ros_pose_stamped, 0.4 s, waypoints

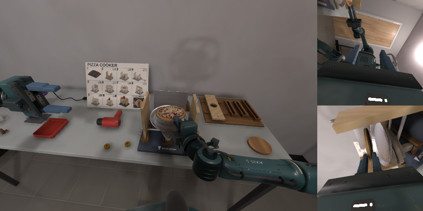R 473 -21 943, 91 34 -23, -21 -8 -97, 13. L 360 311 1101, 0 -100 -1, 0 -1 100, 60. Base. Camera 115 10 1296, 78 9 -61, 11 -99 0
right_pose: {position: {x: 0.4729, y: -0.0211, z: 0.9431}, orientation: {x: -0.644, y: 0.447, z: -0.354, w: 0.510}}
right_gripper: {position: 0.0134}
left_pose: {position: {x: 0.3601, y: 0.3114, z: 1.1014}, orientation: {x: 0.709, y: 0.000, z: 0.002, w: 0.705}}
left_gripper: {position: 0.0599}
base: {forward: 0.0000, left: 0.0000, turn_left: 0.000}

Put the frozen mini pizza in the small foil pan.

right_pose: {position: {x: 0.4707, y: -0.0181, z: 0.9264}, orientation: {x: -0.646, y: 0.444, z: -0.352, w: 0.511}}
right_gripper: {position: 0.0078}
left_pose: {position: {x: 0.3597, y: 0.3117, z: 1.1017}, orientation: {x: 0.709, y: 0.000, z: 0.002, w: 0.705}}
